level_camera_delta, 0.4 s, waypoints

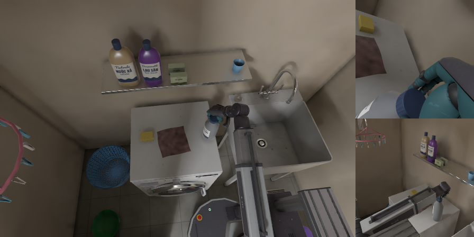R 198 1007 537, 1 100 0, -78 0 63, 37, tips 14 19 121, 23 71 123, 5 72 122, -8 29 72, -16 31 63. Camera 1243, -1 88 48, 100 2 0

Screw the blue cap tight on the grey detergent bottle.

R501504500500587500485t503523494i499485497m501487496r500498494l500499495
